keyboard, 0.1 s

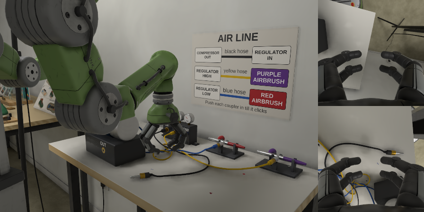R 13 291 755, 1 100 1, -92 2 -39, 40, tips 18 -28 131, 18 28 131, -18 28 131, -18 -28 131. L -376 224 1120, 1 100 0, -82 1 57, 40, tips 19 28 130, 18 -28 131, -18 -28 131, -18 28 131. Base. Camera 362, 0 20 98, 100 0 0

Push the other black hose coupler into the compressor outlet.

R> d3 f2 w2 x1 L> d3 f1 w2 B 1 -1 0.0
